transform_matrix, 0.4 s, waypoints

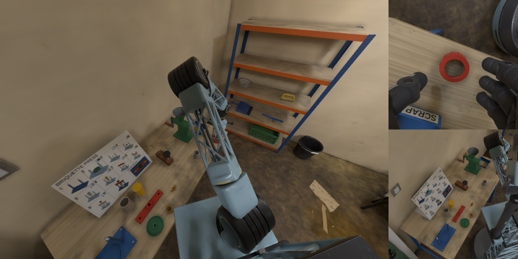R 654 -183 900, -2 0 -100, -88 48 2, 79, tips 0 -52 176, 30 50 178, 0 50 178, -30 50 178. Camera 17 183 1694, 67 -18 -72, -25 -97 0
matrix: -0.475 -0.880 -0.018 0.654 -0.880 0.475 -0.001 -0.183 0.009 0.015 -1.000 0.900; gripper: 0.079; thumb: 0.000 -0.052 0.176; index: 0.030 0.050 0.178; middle: 0.000 0.050 0.178; ring: -0.030 0.050 0.178

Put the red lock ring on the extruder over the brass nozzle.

matrix: -0.475 -0.880 -0.018 0.654 -0.880 0.475 -0.001 -0.183 0.009 0.015 -1.000 0.846; gripper: 0.076; thumb: 0.000 -0.051 0.176; index: 0.030 0.048 0.178; middle: 0.000 0.049 0.178; ring: -0.030 0.048 0.178
